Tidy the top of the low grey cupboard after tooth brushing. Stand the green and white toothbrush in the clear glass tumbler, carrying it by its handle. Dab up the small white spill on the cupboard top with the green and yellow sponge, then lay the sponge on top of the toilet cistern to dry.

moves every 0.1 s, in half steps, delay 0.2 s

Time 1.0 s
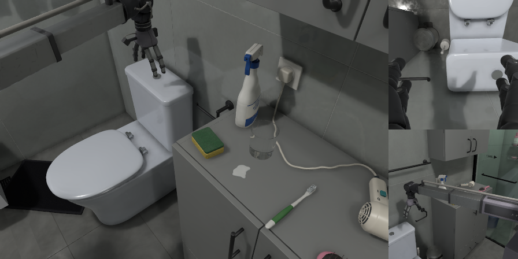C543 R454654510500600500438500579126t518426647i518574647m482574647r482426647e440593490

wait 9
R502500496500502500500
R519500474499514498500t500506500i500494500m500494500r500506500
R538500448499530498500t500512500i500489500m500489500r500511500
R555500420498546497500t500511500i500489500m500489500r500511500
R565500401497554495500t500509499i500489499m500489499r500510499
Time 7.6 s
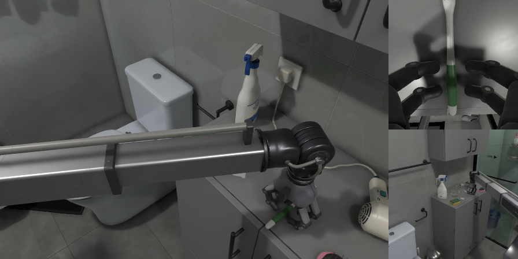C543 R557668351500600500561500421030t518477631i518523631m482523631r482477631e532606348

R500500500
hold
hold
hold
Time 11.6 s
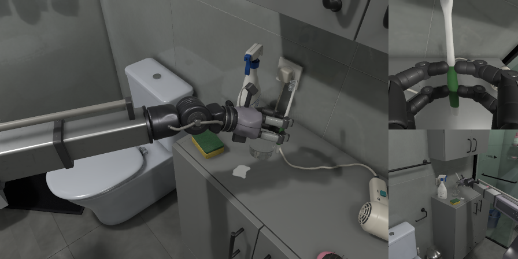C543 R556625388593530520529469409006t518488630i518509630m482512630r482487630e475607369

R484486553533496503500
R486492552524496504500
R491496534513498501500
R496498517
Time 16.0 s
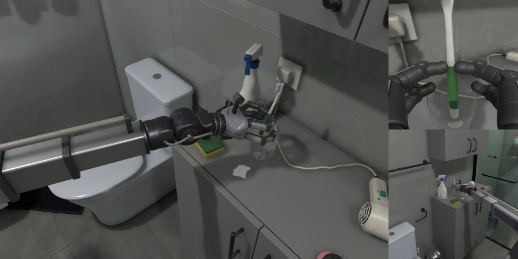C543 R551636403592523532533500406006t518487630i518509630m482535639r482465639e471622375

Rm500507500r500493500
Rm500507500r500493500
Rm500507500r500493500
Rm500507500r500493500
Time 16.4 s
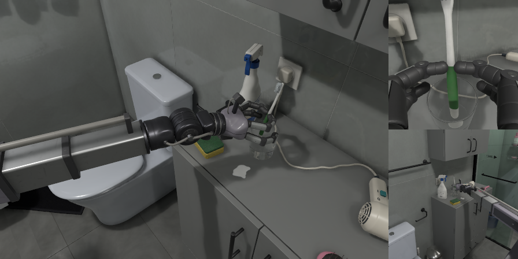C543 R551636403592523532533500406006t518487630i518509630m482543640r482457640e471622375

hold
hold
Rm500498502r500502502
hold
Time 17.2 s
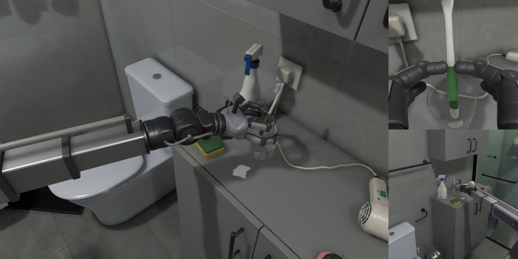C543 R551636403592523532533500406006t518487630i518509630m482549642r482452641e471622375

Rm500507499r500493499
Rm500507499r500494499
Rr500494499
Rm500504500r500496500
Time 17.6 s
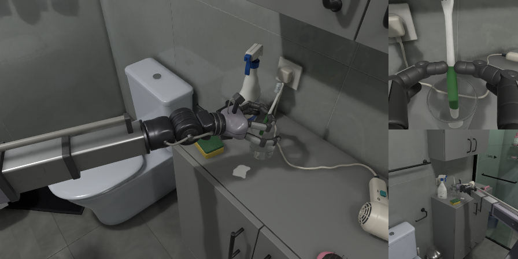C543 R551636403592523532533500406006t518487630i518509630m482557640r482443640e471622375

hold
hold
R500502500
R500512500e500512500
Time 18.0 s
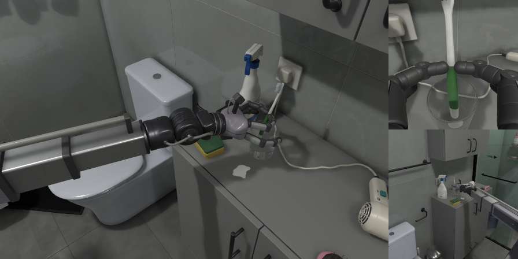C543 R551636403592523532533500406005t518487630i518509630m482562640r482438640e471622375

R500526500e499528498
R500540500e502540499
R500544500e502544499
R500538500e502538499
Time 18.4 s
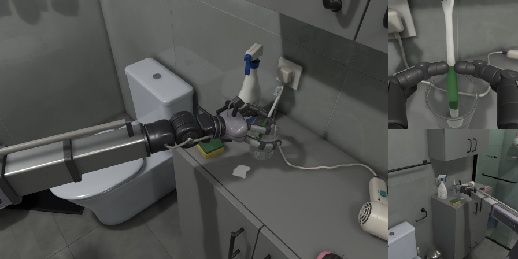C543 R551640403592522532533500406005t518488630i518509630m482562640r482438640e471625375

R500522500e500520500
hold
hold
Rt500496503i500501501m500498502r500502502
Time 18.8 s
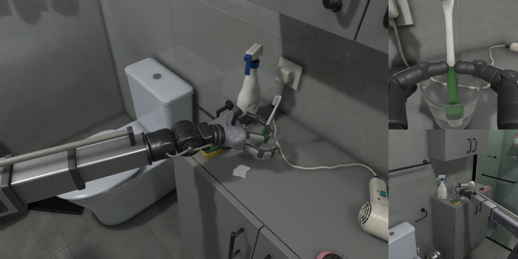C543 R551646403592522532533500406005t518488630i518509630m482562640r482438640e471632375

Rt500489506i500504502
Ri500505503
Rt500489505i500506503m500498502r500502502
Rt500488505i500506503m500498502r500502502
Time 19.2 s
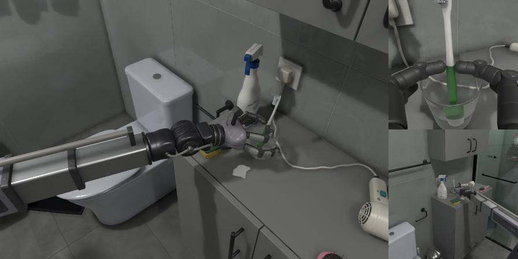C543 R551646403592522532533500406013t518481634i518510631m482561642r482439641e471632375

Rt500488504i500506503m500498502r500502502
Rt500487503i500506502m500498502r500502502
Rt500492503i500506502m500498502r500502502
Rt500496503i500506502m500498502r500502502
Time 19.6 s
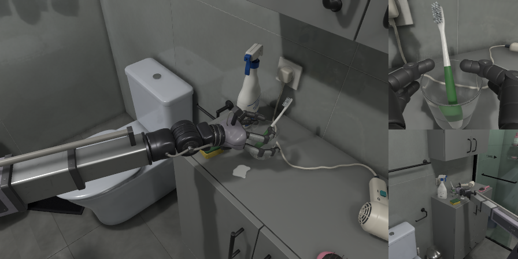C543 R551646403592522532533500406034t518467640i518517635m482559644r482441643e471632375

Rt500498503i500506502m500498502r500503502
Rt500498503i500506502m500499501r500501501
Rt500496503i500506502m500501501r500500501
Rt500496502i500506501
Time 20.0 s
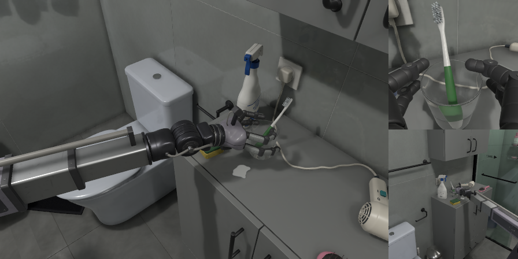C543 R551646403592522532533500406048t518460643i518524637m482558646r482443646e471632375

Rt500495501i500505501r500499500
Rt500495501i500504501r500498500
hold
Rt500498501i500502501
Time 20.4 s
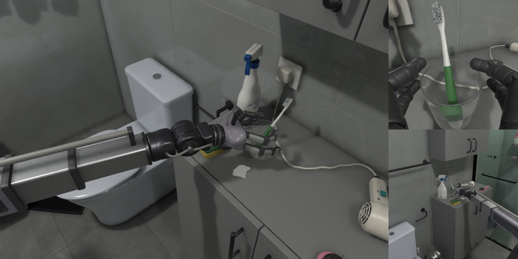C543 R551646403592522532533500406059t518455646i518530638m482559647r482443646e471632375

Ri500502501
hold
Ri500501501
R500496500i500501501
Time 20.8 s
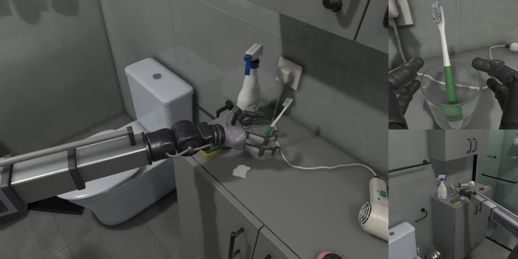C543 R551646403592522532533500406065t518452647i518533640m482559647r482441646e471632375

R500488500i500501501e500488500
R500476500i500502501e500476500
R500464500i500502501e500464500
R500452500i500502501e500456500
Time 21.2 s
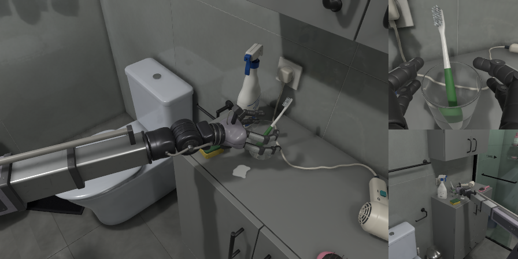C543 R551644403592522532533500406066t518452647i518534641m482559647r482441646e471631375

R500442500i500502501e499454498
R500444500e499454498
R500448500i500502501e500456500
R500448500e500456500
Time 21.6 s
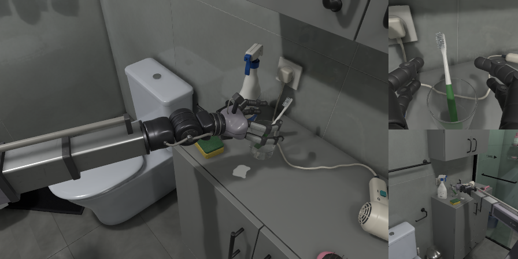C543 R551634403592521532533500406068t518452647i518536642m482559647r482441646e470623375

R500448500i500502501e500454500
R500448500i500502501e500454500
R500452500e500456500
R500450500i500502501e500454500
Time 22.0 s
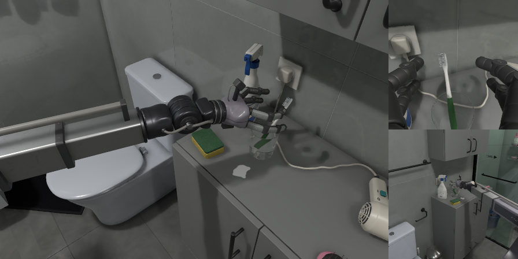C543 R551624403592521532533500406070t518452647i518538643m482559647r482441646e470613375

R500450500e500454500
R500450500i500502501e500456500
R500450500i500502501e500454500
R500452500e500456500
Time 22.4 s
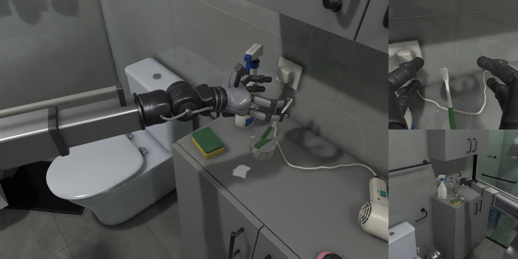C543 R551614403592521532533500406072t518452647i518540644m482559647r482441646e470603375

R500460500i500502501e502456499
R500472500i500502501e502464499
R500486500i500502501e502482499
Ri500502501
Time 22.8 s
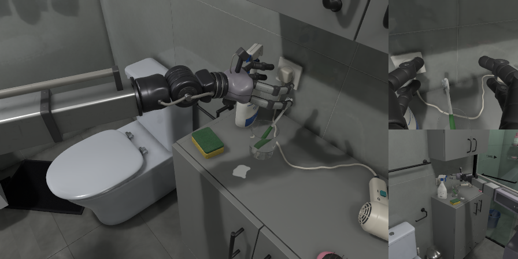C543 R551605403592522532533500406075t518452647i518543645m482559647r482441646e470593375

Ri500502501
Ri500502501
Ri500502501
Rt500495500i500508500m500495500r500505500
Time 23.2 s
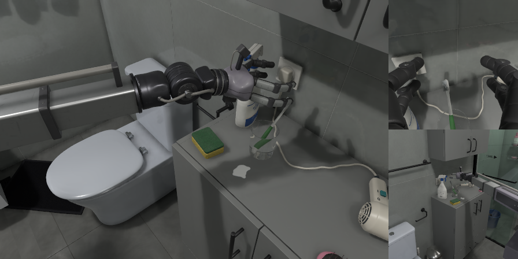C543 R551604403592522532533500406078t518452647i518546646m482559647r482441646e471591375

R494512494490498504500t500494500
R483530485477494508500
R471548481461488513500
R459562484451482517500
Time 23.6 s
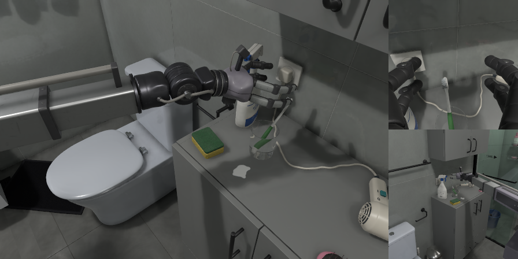C543 R550606402591525532534496406089t518448647i518552647m482555647r482445646e470591375

R448566493451476520500
R439568501452472521500
R435566506453470523500
R431564511455466522500
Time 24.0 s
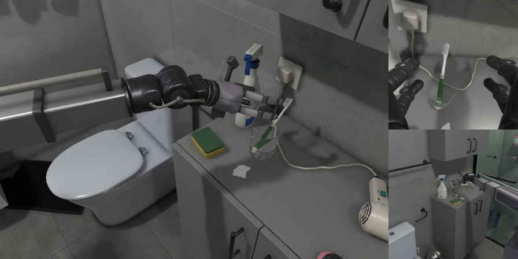C543 R540619399583546532549471418091t518446647i518554646m482554647r482446646e467591372

R430558514456462521500
R432554512458460520500
R434550511460458519500
R437546512460456519500
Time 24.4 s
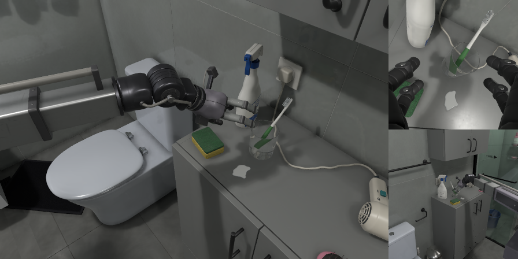C543 R525632402566568533572456446091t518446647i518554646m482554647r482446646e462591373

R446542513462454519500
R454540513464454518500
R463538512465454520500
R473534513466456522500
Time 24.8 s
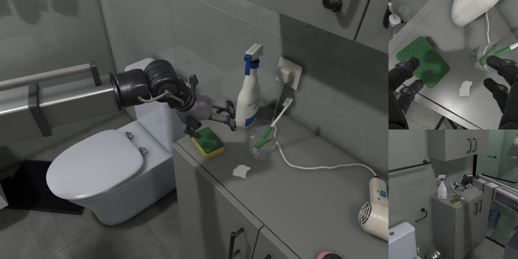C543 R512642404546584529589457485091t518446647i518554646m482554647r482446646e460591376

R487530513466458524500
R498526515468460528500
R508520516471464528500
R512514516474472526500
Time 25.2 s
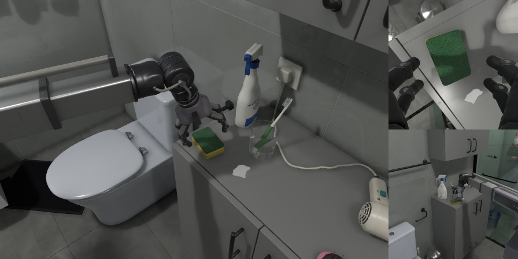C543 R506649406524596518593472524091t518446647i518554646m482554647r482446646e467591384

R514508515477478524500
R513504513484486520500
R510502508490492514500
R504500502
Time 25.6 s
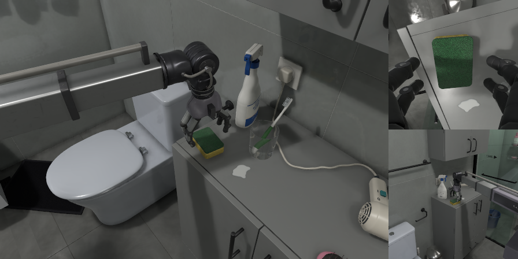C543 R508652409504600503589495545091t518446647i518554646m482554647r482446646e481591396

hold
hold
hold
R500506500e500506500
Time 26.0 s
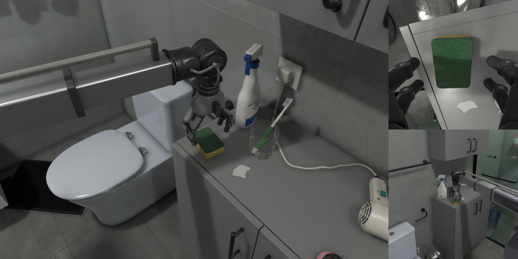C543 R509652410500600500588500547091t518446647i518554646m482554647r482446646e486591399

R500522500e500522500
R500538500e500538500
R501544502e500544500
R500540500e500540500
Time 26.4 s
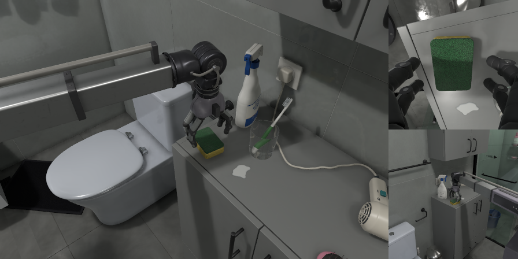C543 R509655410500600500588500547091t518446647i518554646m482554647r482446646e486592399

R500526500e500526500
hold
hold
hold
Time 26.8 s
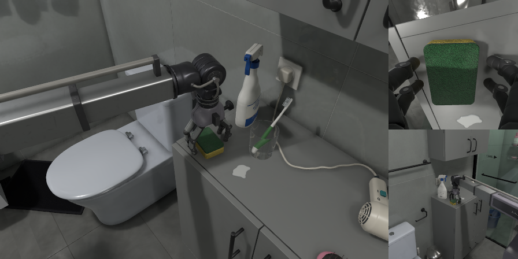C543 R509662410500600500588500547091t518446647i518554646m482554647r482446646e486600399

hold
hold
Rt500505500i500494500m500495500r500506500
Rt500511498i500489498m500489499r500512498
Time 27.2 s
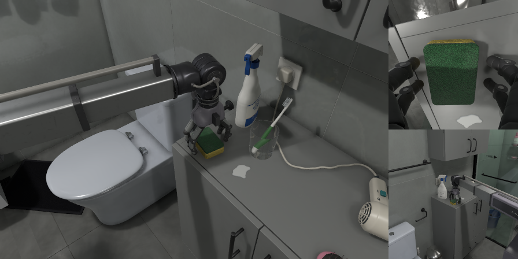C543 R509662410500600500588500547091t518446647i518554646m482554647r482446646e486600399

Rt500512497i500487496m500488497r500513496
Rt500508496i500487490m500488492r500513490
Rt500504496i500486486m500487485r500514486
Rt500505493m500489487
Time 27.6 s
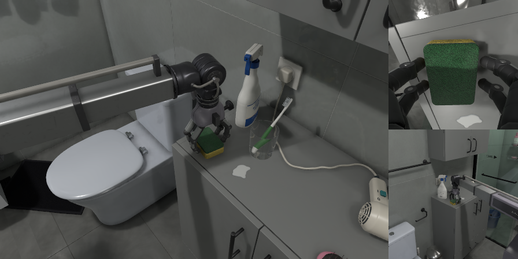C543 R509662410500600500588500547069t518457645i518542644m482543645r482458644e486600399

Rt500508490i500496493m500496493r500505493
Rt500510491i500500501m500499500r500501500
Rt500508499i500495499m500494499r500506499
Rt500505504i500489497m500488497r500511497
